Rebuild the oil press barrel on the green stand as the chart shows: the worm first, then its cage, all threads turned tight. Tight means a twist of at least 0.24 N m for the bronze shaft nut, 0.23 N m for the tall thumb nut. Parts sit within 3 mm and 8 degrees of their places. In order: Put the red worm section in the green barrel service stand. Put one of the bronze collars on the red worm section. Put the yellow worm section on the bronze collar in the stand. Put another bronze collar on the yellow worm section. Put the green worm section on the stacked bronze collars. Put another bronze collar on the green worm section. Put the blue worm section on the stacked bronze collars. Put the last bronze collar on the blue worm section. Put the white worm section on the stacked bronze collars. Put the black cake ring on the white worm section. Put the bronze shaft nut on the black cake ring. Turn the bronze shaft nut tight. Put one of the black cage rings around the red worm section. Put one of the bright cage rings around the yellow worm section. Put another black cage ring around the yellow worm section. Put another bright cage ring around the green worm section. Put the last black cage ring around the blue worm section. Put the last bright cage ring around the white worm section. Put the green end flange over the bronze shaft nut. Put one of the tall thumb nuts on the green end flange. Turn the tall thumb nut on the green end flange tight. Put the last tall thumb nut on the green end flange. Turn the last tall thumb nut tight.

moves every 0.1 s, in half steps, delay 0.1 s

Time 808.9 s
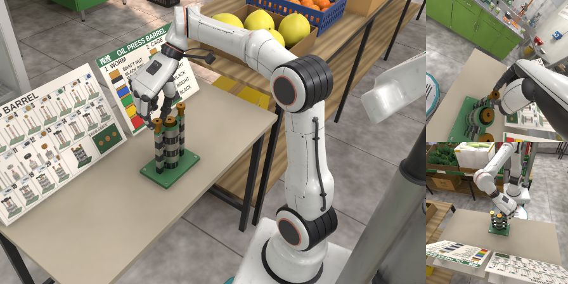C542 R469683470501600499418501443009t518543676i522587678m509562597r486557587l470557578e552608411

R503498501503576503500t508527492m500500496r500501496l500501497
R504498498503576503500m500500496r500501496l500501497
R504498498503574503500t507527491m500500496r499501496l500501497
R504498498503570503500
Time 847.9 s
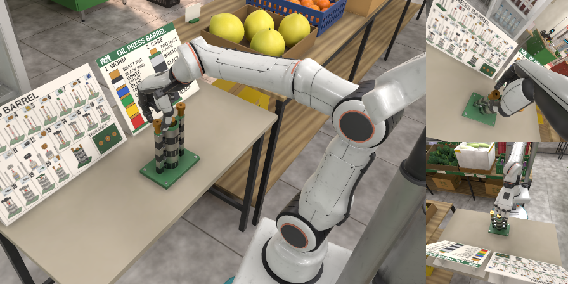C542 R468683471501600500420501560020t521538676i522596678m509562605r486557594l470555584e573605386

R503500501499452503500
R501500502496448502500
R498498501498448501500
R498498501499450503500
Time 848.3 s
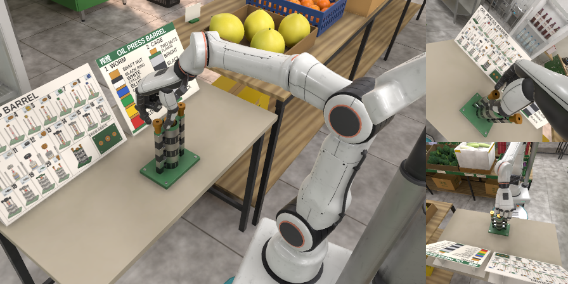C542 R469683471501600501403501526020t521538676i522596678m509562605r486557594l470555584e568604390

R502498499499466503500
R503500501
hold
hold
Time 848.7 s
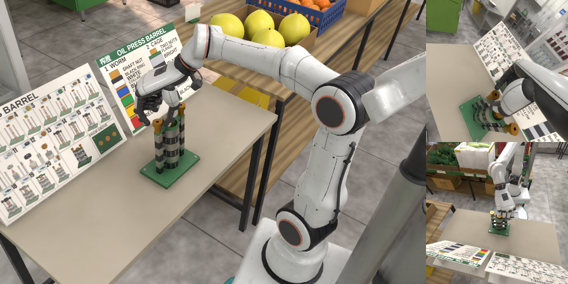C542 R468683471500600501400500506020t521538676i522596678m509562605r486557594l470555584e566604393

R500498500497502499500t500501500
Rt500505500i500497500
R502500499500502500500
R502500499500504500500t500504500i500497500
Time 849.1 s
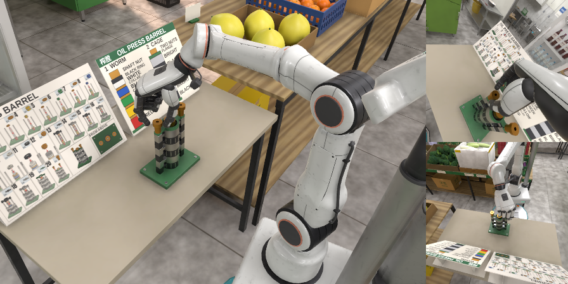C542 R468683471500600500400500507017t522540677i522595678m509562605r486557594l470555584e566604393

Rt500498500i500497500
R500498500500502500500t500498500i500497500
R502500499500502500500i500496500
R502500499500506500500i500496500
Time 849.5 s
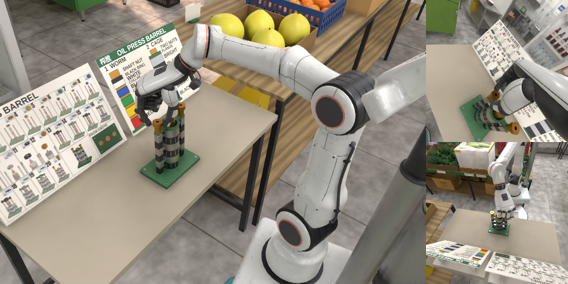C542 R468683471500600500400500509016t521540677i522592678m509562605r486557594l470555584e566604393

R502498499500516500500i500496500
R500498500500528500500i500496500
R502500499502540499500t500503499i500498499
R503500501502548499500t501511497i501491497m500500498r500500497l500500498
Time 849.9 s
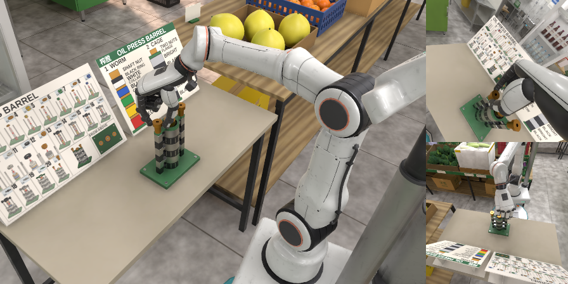C542 R468683471500600499403501525014t521540677i522588678m509562605r486557594l470555584e569604389

R502498499503550501500t502520495i503482494m500499495r500500496l501500496
R502498499503550501500t503526492i504475491r500500496
R502498499502548499500m500500495r500500496l501501496
R502498499502546499500i503475491m500500495r500500496l501501496
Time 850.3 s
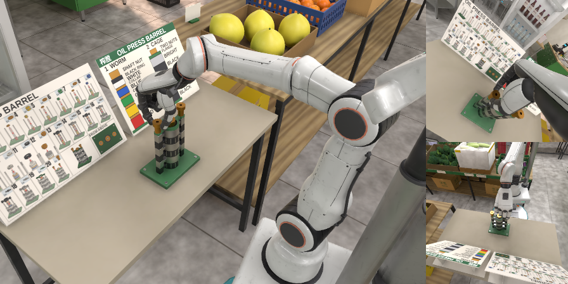C542 R468684471500600499419500559009t521544676i523587677m509561601r486557590l470556580e574605386

R502498499502548499500r500500496
R502498499502550499500m500500496r500501496l500501497
R503498501501554497500m500500496r500501496l500501497
R503496501501560497500
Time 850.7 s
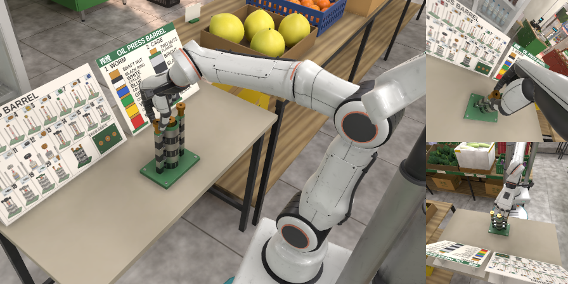C542 R468684470499600500445500584009t520544676i522587678m509562595r486558585l470557576e574605387

R503496501501566497500m500501496r499501497l500501498
R503498501501568497500
R503498501501572497500m500501497r499502498l500501498
R503496501499570498500
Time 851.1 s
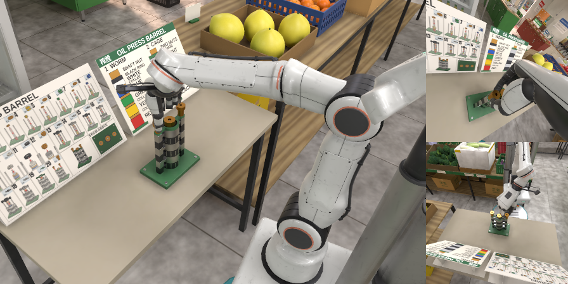C542 R468684471499600500491500600010t519544676i522587678m510563591r486559581l469558573e567604392

R503496501499564498500
R504498498498554496500t507525492m500501499r500502498l500501500
R504496498498534496500
Rt510525492r500501499
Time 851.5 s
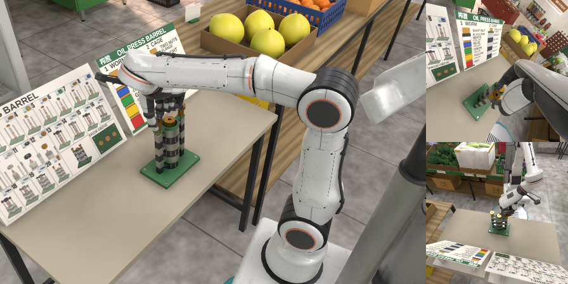C542 R468684471499600500535500594010t516544675i522586677m510564589r486561580l469559572e556605397

hold
hold
R505496497499514498500
R505496497499530498500
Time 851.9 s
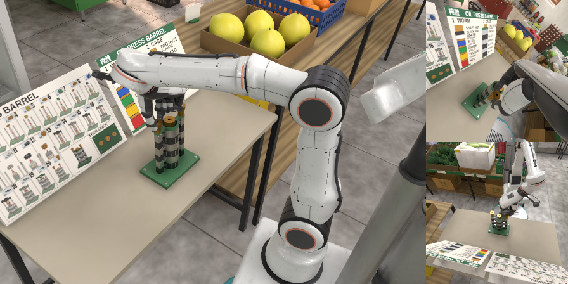C542 R468683471500600500538500593010t517544676i522586677m510564589r486561579l469560572e554605397

R504498498500542500500t511526492i504476491
R504496498500550500500
R504496498497550499500
R504498498497544499500
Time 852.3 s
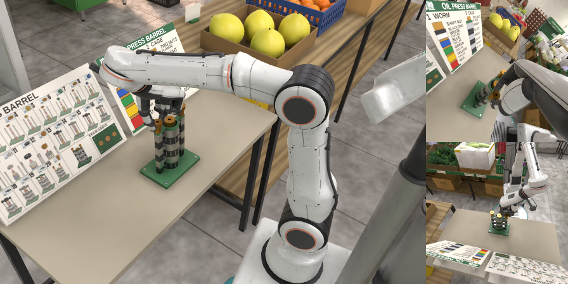C542 R468683471500600501561499579010t517543676i523586678m510564589r486561579l469560572e547607400

R504498498499528498500
Rt514526492
hold
Rt516526492
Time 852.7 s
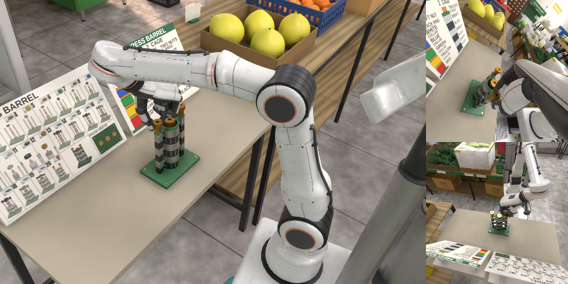C542 R468684471500600501576499565011t515543676i523586678m510564589r486561579l469560572e541609403

R503496497497504499500
R503496497498516501500
R503498497498530501500
R503498497500542500500t517527492
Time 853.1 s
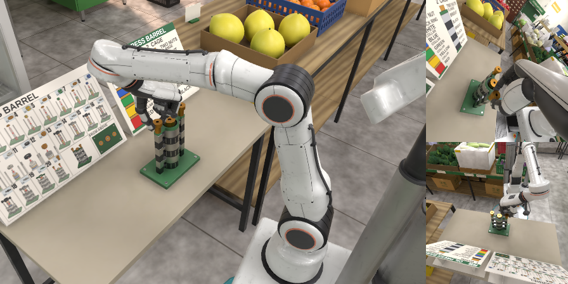C542 R469683471500600500580500560011t516543676i523586678m510564589r486561579l469560572e538610405

R503498497499550498500
R503498497497552499500
R505498491497546499500t504523492i502477492
R503498488496528500500t495514495i503477491
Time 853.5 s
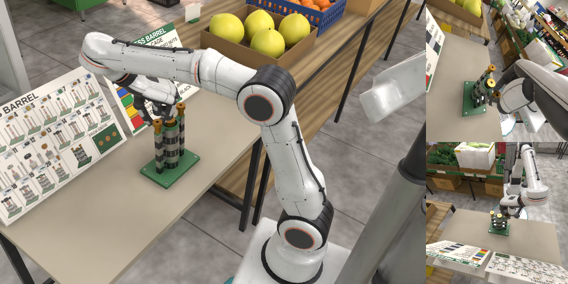C542 R469684473500600501596499529000t534554674i523584677m510564589r486561579l469560572e530614410

Rt490514495i503479492
Rt490511496
hold
R501496482498500501500t493509496
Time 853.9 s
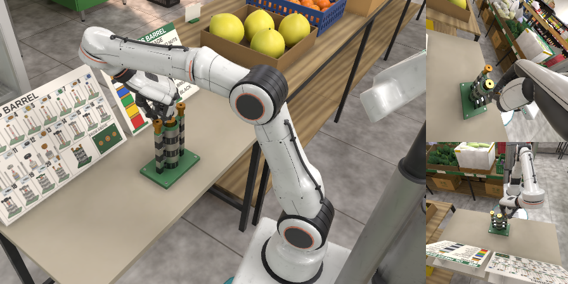C542 R469684473501600500598499521000t534558672i523581676m510564588r486561579l469560572e529615412

Rt492502499i502488495m500500503r500499502l501499502
R500496480498500501500t490490503i500503500m499498510r500499506l502497507
R498496481498502501500t489481504i498512501m499496512r500495510l502495508
R499496483t488480504i498513501m499499511r500497510l501498508
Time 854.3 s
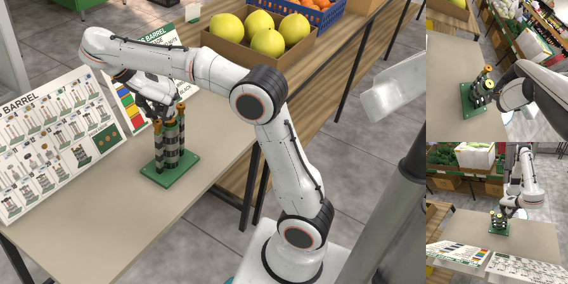C542 R469683473500600501598499520000t535556673i523584677m509562595r486560584l470557577e529615411

R498498486497500499500t486478504i498511501m500501507l500499505
R501500497499500498500t491491501i499504501m500500503r500500503l500500504
R503500501500502500500t497500500m500500502r500500502l500500502
Rt500504499i500498500
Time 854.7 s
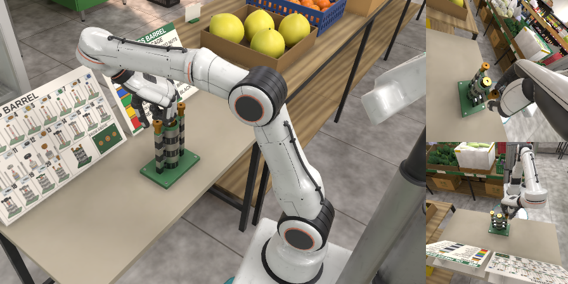C542 R469683470501600500598499519024t520533677i521597678m509561604r486557593l470555584e528615411

R503498501500502500500m500501501
R503498501500504500500i500499500
Rt501501500
R502498499498498501500
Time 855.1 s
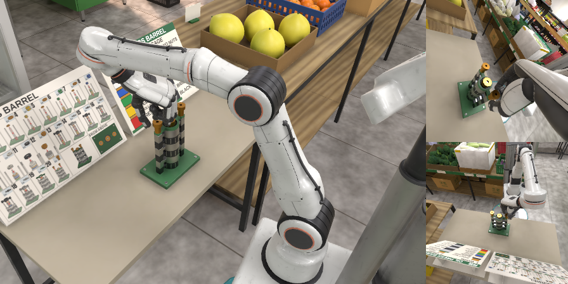C542 R469683471501600500599499516020t521537676i522596678m509562605r486557594l470555585e528616412

R502498499498478501500
R502498499500456500500
R504498498501442502500
R502498499501436502500
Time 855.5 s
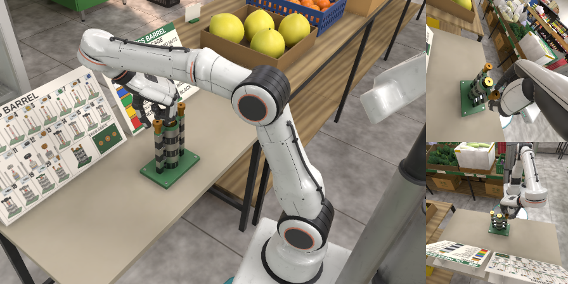C542 R469683471501600499593499537020t521538676i522596678m509562605r486557594l470555585e534612407

R502496499501434502500
R502496499501434502500
R502496499501440502500
R502498499503448501500
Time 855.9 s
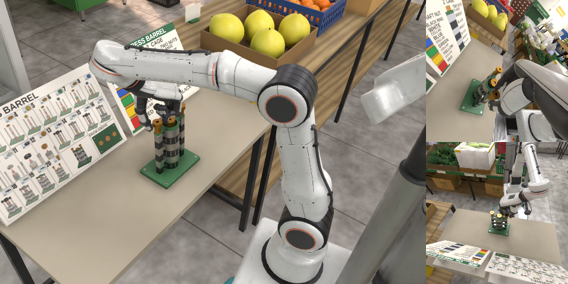C542 R469684471501600499565500576020t521538676i522596678m509562605r486557594l470555585e546607401

R502498499503468501500
hold
hold
R502498499
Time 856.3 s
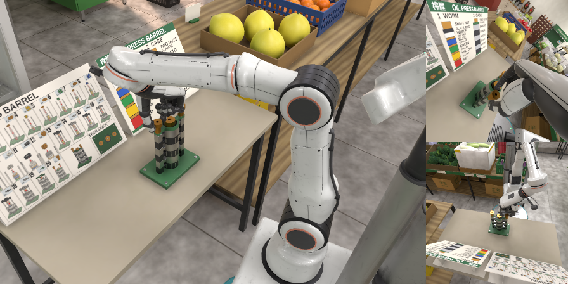C542 R469683471501600500549500587020t521538676i522596678m509562605r486557594l470555585e551606399

hold
hold
R503498501
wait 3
Rt500504501i500494500
R503498501500502500500
R502498499500504500500t500505500i500494500
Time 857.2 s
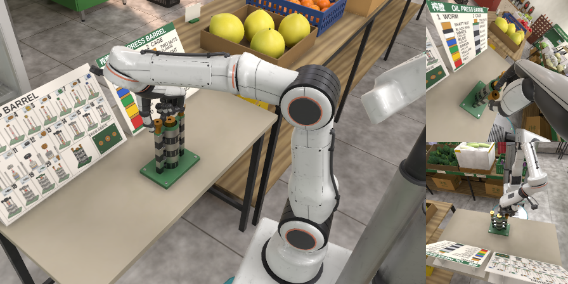C542 R469683471501600500549500587018t521539677i522594678m509562605r486557594l470555585e551606398

Rt500506500i500494500
R500498500500502500500t500501500i500494500
R501498502500504500500t501505498i501494498
R503500501t502515495i503485495m500500497r500501497l501501497
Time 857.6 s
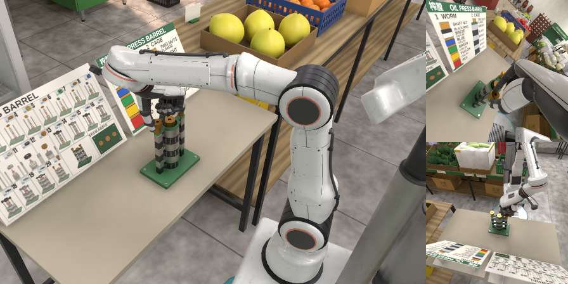C542 R469683471501600500551500586011t521542678i522588679m509562605r486557594l470555585e550606399

R502500499501504502500t503526492i504477491m500499495r500500496l501501496
R500498500501512502500t503529491i504474490m500500495r500500496
R500498500500524500500m500500495r500500496l501501496
R503498501500542500500m500500495r500500496
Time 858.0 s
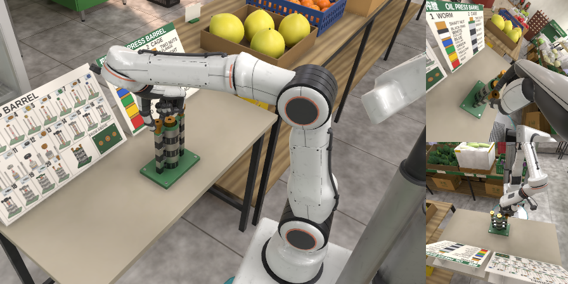C542 R469683471500600500557500582009t520544676i522586678m509562600r486557589l470556581e547607400

R502496499498554501500m500500496r500501496l500501497
R502498499497554499500t508528491m500500496r500501496l500501497
R504498498499548498500t511528491m500500496r500501496l500501497
R505496496499530498500t514528491m500500496r500501496l500501497
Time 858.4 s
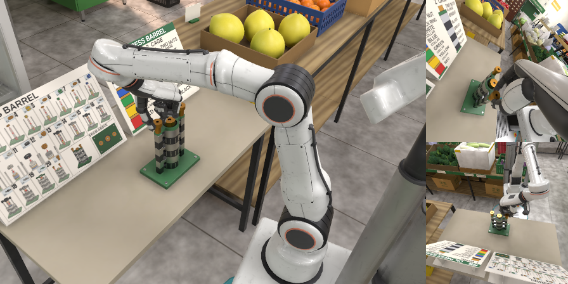C542 R469683471500600500583500556009t512544676i523586678m509562595r486558584l470558576e537611405

R505498496497514499500t516528492m500500496l500501497
Rt518528492m500501497r499502498
hold
Rt514522494i502482494m500501499
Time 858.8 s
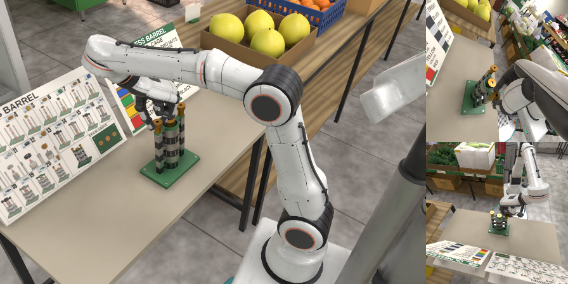C542 R469683471500600500588500548009t512544676i523585678m509563590r486560580l469559573e535611406

Rt505507498i501494498m500500501r500499500
Rt500499500i500501500m500499501
Rt500499500i499501500
Rt500498500i499501500
R501498497500500500500t500498500i499501500
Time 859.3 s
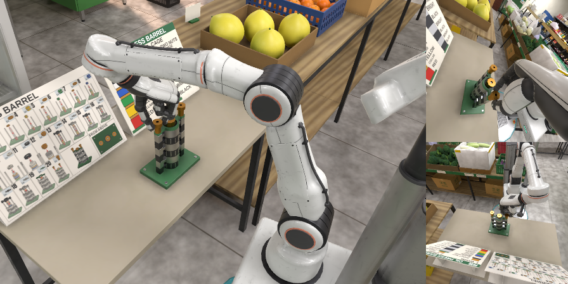C542 R469683471501600500588500548013t511542676i523589678m510562591r486559580l469559573e535611406

Rt502495500i500504499m500500502r500499502l500499502
Rt505491500i499512499m500501505r500499503
Rt507487500i499519499m500499506r500499508l501498507
Rt506489501i499514501m499500509r500499506l501499504
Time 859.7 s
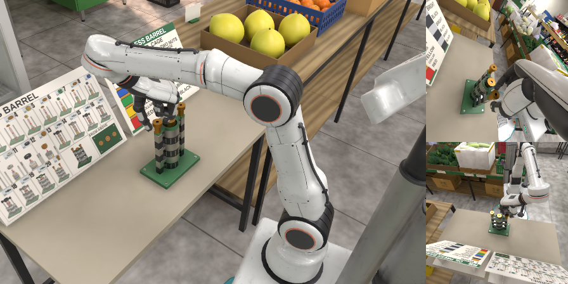C542 R469683471501600500588500548029t516532676i522602677m510562596r486557585l469557576e535611406

Rt504493501i499506501m499500508
Rm500500507r500500503l500500502
Rt502500500i500499500r500500503
Rm500500502r500500503l500500502
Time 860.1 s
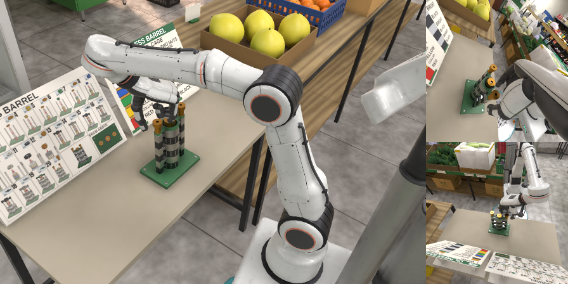C542 R469683471501600500588500548038t520525677i521608678m509562605r486557590l469557580e535611406

R502494499r500500503l500500502
R503476501r500500503l500500502
R504454500l501500502
R507432497l501499502
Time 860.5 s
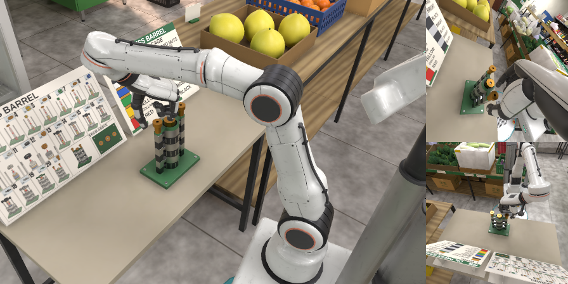C542 R469678471501600500588500548038t521526677i521608678m509562605r486557594l469557583e536611406

R513420490
R531418477
R550424466
R558438460500500500500
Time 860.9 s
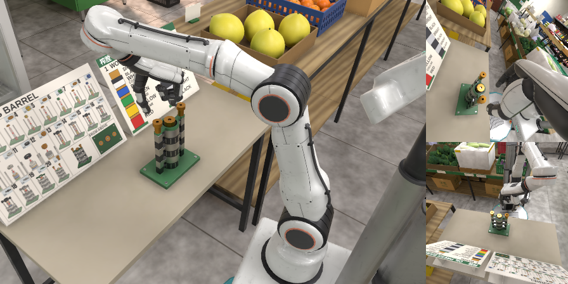C542 R475661466500600500588500548038t521526677i521608678m509562605r486557594l470556584e542609403

R556454463
R546468470
R534476478
R518488487
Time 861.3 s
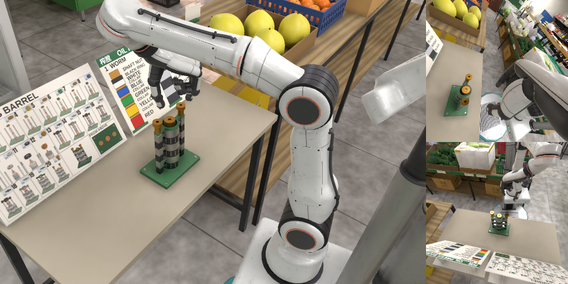C542 R484653460499600500588500548038t521526677i521608678m509562605r486557594l470556584e552606398

hold
hold
hold
hold
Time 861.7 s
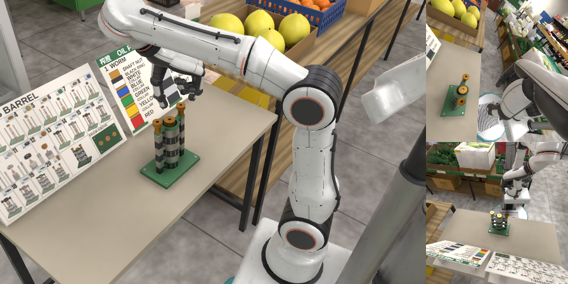C542 R485653459500600500588500548038t521526677i521608678m509562605r486557594l470556584e552606398

hold
hold
hold
hold
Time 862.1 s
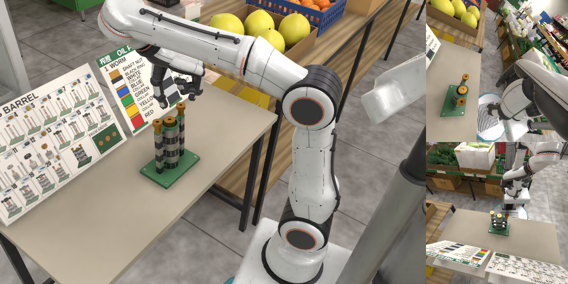C542 R485653459500600500588500548038t521526677i521608678m509562605r486557594l470556584e552606398

hold
hold
hold
hold
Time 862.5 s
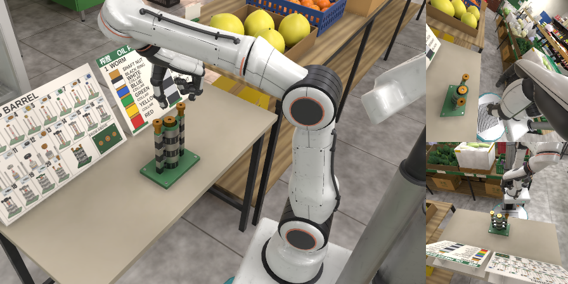C542 R485653459500600500588500548038t521526677i521608678m509562605r486557594l470556584e552606398

done
